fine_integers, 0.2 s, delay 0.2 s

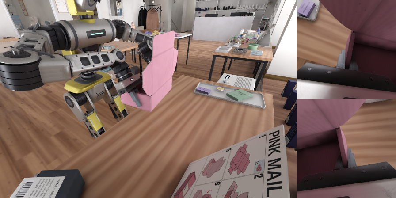R 431 -113 907, 50 1 -87, 2 -100 0, 9. L 429 122 909, 50 2 -86, 2 -100 0, 9. Base. Camera 726 -516 1231, -45 72 -52, 86 51 -3
43111,-11346,90686,-30320,-348,-8127,924,42885,12163,90891,-30221,-311,-8189,922,0,0,0

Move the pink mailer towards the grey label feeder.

43005,-11759,91630,-30367,-68,-8130,830,42968,11648,91775,-30292,-43,-8206,825,-3,1,0
